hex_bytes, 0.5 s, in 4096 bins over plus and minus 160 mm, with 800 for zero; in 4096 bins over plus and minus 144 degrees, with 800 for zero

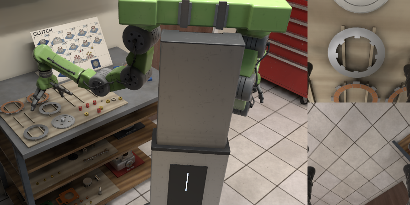R 482 890 1405, 0 100 0, -100 0 6, 126, tips 18 -74 147, 18 74 147, -18 74 147, -18 -74 147. L -466 911 1353, 0 100 0, -73 0 -68, 126, tips 18 98 131, 18 -104 128, -18 -75 146, -18 76 146. Base. Camera 976, 2 55 83, 100 -3 0

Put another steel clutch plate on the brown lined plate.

8008008008008008000008008008008008008008008008008008008007D67DD97A8027FD80E000800800800800800800800800800800800800800800800
